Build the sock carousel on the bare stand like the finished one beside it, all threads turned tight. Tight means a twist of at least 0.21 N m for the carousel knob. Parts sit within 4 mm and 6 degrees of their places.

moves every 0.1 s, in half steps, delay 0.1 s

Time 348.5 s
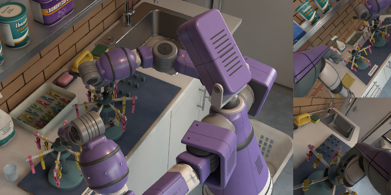C542 R459811592499600500550501587025t515527624i523566625m506567625r489543556e518760590 L450756471500600500562500422090t515506624i523401625m506401625r490460566e495765418

R500502500499496501500t500499500i500501500m500501500
R500502500499496501500
R499502499500494500500t499499500i499502500m500502500e503490503
R499500499500488500500t500498500i500502500m500502500e504482504
R500498500500466500500t500496500i500504500m500505500
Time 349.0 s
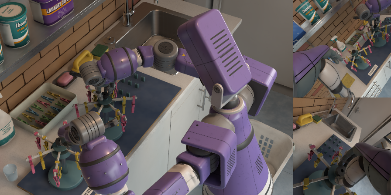C542 R459811592499600499546501589029t515525624i524568625m506568625r489543556e518759592 L450756471500600500562500422090t515506624i523401625m506401625r490460566e495765418

R500498500500440500500t500496500i500504500m500504500e528470545
R501502501500418500500
R500500500500404500500i500501500r500498505
R500500500500400500500r501499505
R499498499500400500500r501499505
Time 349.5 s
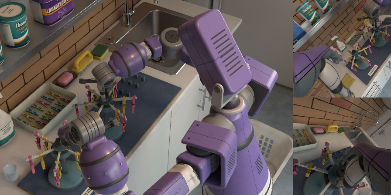C542 R458811592500600499482501598037t515521624i523572625m506573625r489542558e529752607 L450756471500600500562500422090t515506624i523401625m506401625r490460566e495764418

R500498500500400500500i500501500r500499505
R501500499500398500500r500499505
R501500499499400499500e563508562
R500500500499400499500
R501500501500400500500
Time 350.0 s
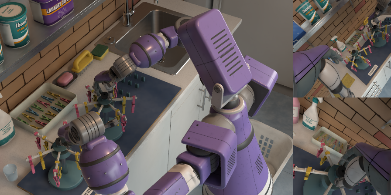C542 R459811591501600500411501546038t515521624i523573625m506573625r490540565e544753624 L450756471500600500562500422090t515506624i523401625m506401625r490460566e495765418

R501500501499402501500
R500500503497406500500
R500500503497410500500e508530509
R499500501500412500500
R499500501500410500500
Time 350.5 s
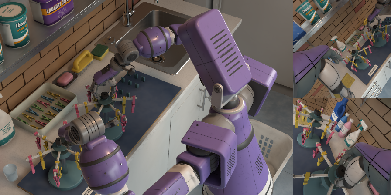C542 R459810592501600500407501463038t515521624i523573625m506573625r490540566e549761629 L450755471500600500562500422090t515506624i523401625m506401625r490460566e495764418

R500504500500410500500
R501502501499418501500
R500500500499440501500
R500500500500470500500
hold
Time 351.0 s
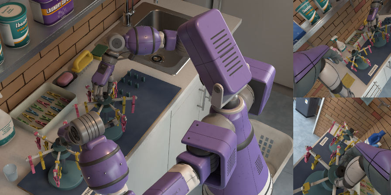C542 R459811592500600499449500414038t515521624i523573625m506573625r490540566e541768623 L450756471500600500562500422090t515506624i523401625m506401625r490460566e495764418

hold
hold
Rt500505500i500496500m500495500
R497500500500502500500
R499500501500504500500t500505500m500495500
R500500500500506500500t500504500i500496500m500495500
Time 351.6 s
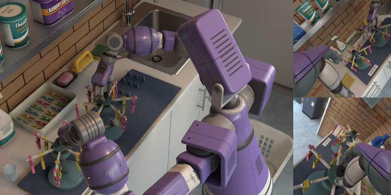C542 R459811592500600500450500414030t515524624i523570625m506569625r490540566e541768623 L450756471500600500562500422090t515506624i523401625m506401625r490460566e495764418

R500500500500506500500t500499500m500495500
R500500500500512500500i500496501m500500499
R500500500500534500500i500496500e523484519
R501500501500560500500i500495500
R501500501500578500500t500505499i500498499m500497500
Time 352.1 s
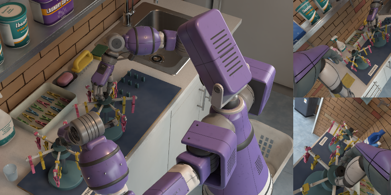C542 R459811592501600500435501424029t515523625i524566626m506568625r490540566e545765627 L450756471500600500562500422090t515506624i523401625m506401625r490460566e495764418

R501502501500586500500t501512498i499495499m500494499r500500498
R500502503500588500500t501518495i498492497m500491497r500500497
R500502503500588500500t501518495i498490497m499490497
R499502501500590500500i498489497m499490497r500500497e492478491
R499502501500596500500r500500497
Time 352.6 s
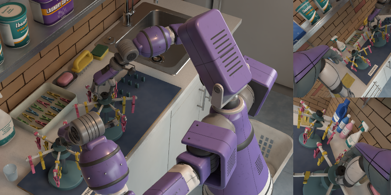C542 R459811592501600500402501483024t515527624i524566625m506567625r490541563e550758629 L450756471500600500562500422090t515506624i523401625m506401625r490460566e495764418

R500504503500600500500
R500502503500602500500r500501497
R500502503500604500500e440484447
R501504501500604500500
R501504501501602499500r500501497e436488428
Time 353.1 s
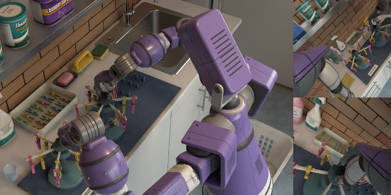C542 R459811592500600499430501572024t516526624i524565625m506566625r490541559e536753617 L450756471500600500562500422090t515506624i523401625m506401625r490460566e495765418

R501502501501604499500
R501502501501604499500
R503504500500600500500e448520426
R503502500500596500500
R503502500500584500500
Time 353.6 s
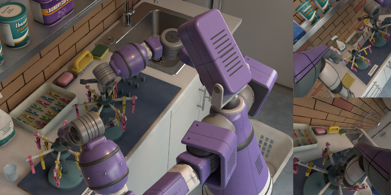C542 R459811592500600500514500599024t516526624i524564625m506565625r490542556e522756597 L450756471500600500562500422090t515506624i523401625m506401625r490460566e495764418

R501502499500566500500
R501502499500532500500t500519495i499491497r500501500
hold
hold
R501502499t499515496i499493498m500494498
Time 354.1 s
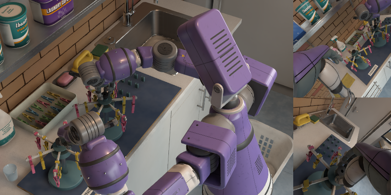C542 R459811592500600501550500587024t516526624i524564625m506565625r490543556e518759590 L450756471500600500562500422090t515506624i523401625m506401625r490460566e495764418

R501502499497496500500t500506499i499497499m500498499
R501502499497494500500t500499500i500501500m500501500
R501502499499492499500t500499500m500501500
R501502499500492500500t499498500i500502500m500502500
R499502499500488500500t500498500i500502500m500503500e507486510
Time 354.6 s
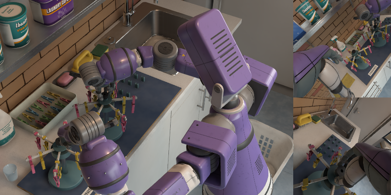C542 R459811592500600500546500589028t516524624i525566625m506567625r490543556e518759591 L450756471500600500562500422090t515506624i523401625m506401625r490460566e495764418

R499500499499466501500t500495500i499506500m500506500r500499501
R500500500499440501500t500496500i499507500r500498505e528466548
R500498503500418500500t499498500i499505500r500497507
R501498501499404499500m501502500r500498507
R500502500499398499500r500499505
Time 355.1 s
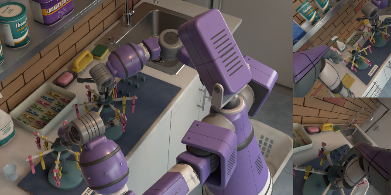C542 R459811592500600500492500600038t515520624i524573625m506573625r490540562e526752603 L450756471500600500562500422090t515506624i523401625m506401625r490460566e495764418

R500498500500398500500r500500503
R500498500500400500500r500500502
R500500500499400499500
R500500500499398499500e564510563
R500500500497400500500
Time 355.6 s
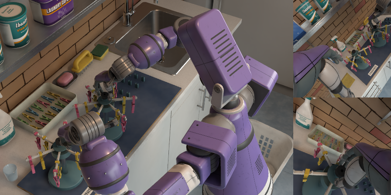C542 R459811592501600501416501554039t515520624i524573625m507573625r490540566e541752621 L450756471500600500562500422090t515506624i523401625m506401625r490460566e495764418

R500500500499400501500
R499500501499400501500e541522533
R499500501499406499500
R499500501499410499500
R499502501497410500500
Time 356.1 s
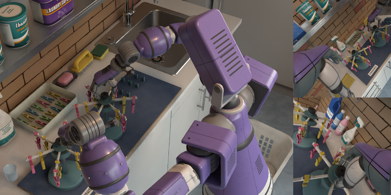C542 R459811592501600501404501471039t515520624i524573625m507573625r490540566e550758629 L450756471500600500562500422090t515506624i523401625m506401625r490460566e495764418

R497500503499408501500
R499500501500410500500
R499500499500418500500
R500500497500438500500
R501500499500470500500
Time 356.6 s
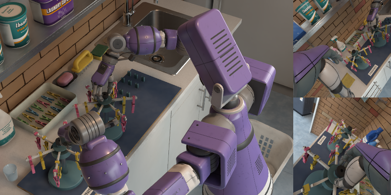C542 R459811592500600500447500415039t515520624i524573625m507573625r490540566e541768623 L450756471500600500562500422090t515506624i523401625m506401625r490460566e495764418

hold
hold
hold
R497502500501502501500t500505500i500495500m500495500
R497502500501504501500
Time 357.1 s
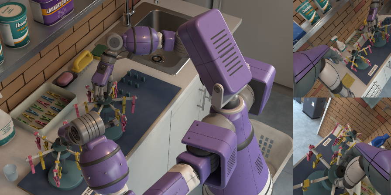C542 R459811592500600500450500413037t515521624i524573625m507573625r490540566e540768623 L450756471500600500562500422090t515506624i523401625m506401625r490460566e495764418

R500500500500504500500t500505500i500495500m500495500
R501500501500504500500t500504500i500495500m500495500
R500500500500506500500t500504500i500495500m500495500
R500500500500512500500t500500499i500499500m499500500e510490507
R500500500500534500500t501507498i500497499m500498499r500500499
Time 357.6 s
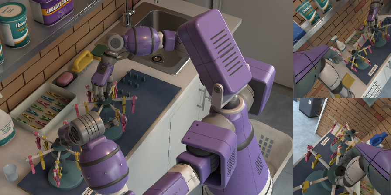C542 R459811592500600501445501416027t515525625i524567626m506567626r490540566e542767624 L450756471500600500562500422090t515506624i523401625m506401625r490460566e495764418

R501500501500560500500t502515496i499494498m500495498r500500497
R501500501500576500500t503520495i499491497m500492497
R500500500500584500500t503518495r500500497e533456518
R500500497499588501500i498490497m499491496r500500497
R500502497499590501500m499491497
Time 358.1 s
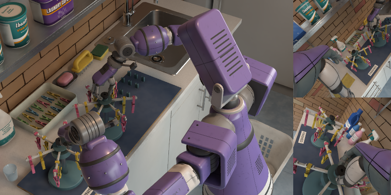C542 R459811592501600501405501468025t514527624i524567625m506566625r490540562e550758629 L450756471500600500562500422090t515506624i523401625m506401625r490460566e495765418

R499502499500590500500r500500497e491482490
R499502499500596500500r500501497
R499502499500602500500
R499502499500602500500
R499502499500604500500m500492497r500501498e439484445
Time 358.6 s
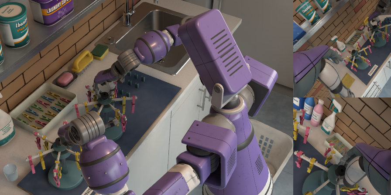C542 R459811592500600500414500550024t514527624i523567625m506566625r490541558e542754623 L450756471500600500562500422090t515506624i523401625m506401625r490460566e495764418

R499502501500602500500
R500502500501602499500e435488427
R500502500500602497500r500501499
R500502500500602497500e441508421
R500502500500602500500
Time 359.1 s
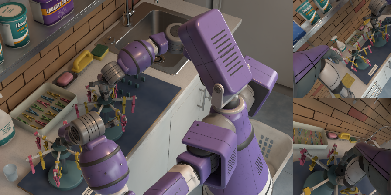C542 R459811592500600499487501599025t514526624i523566625m506565625r490543556e527753605 L450756471500600500562500422090t515506624i523401625m506401625r490460566e495764418

R500502500500598500500
R500502500500588497500
R500502500500566497500t505519495
R501502499499534499500
hold
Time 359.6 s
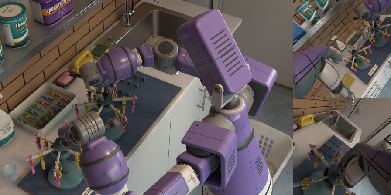C542 R459811592500600500548500588025t513526624i523566625m506566625r490543556e518758591 L450756471500600500562500422090t515506624i523401625m506401625r490460566e495764418

hold
R500502500
Rt503510498i500495499m500496499
R500502500499498499500t500501500i500499500m500499500
R500502500499496499500t500499500i500501500m500501500
R500502500499496499500t500499500i500502500m500502500
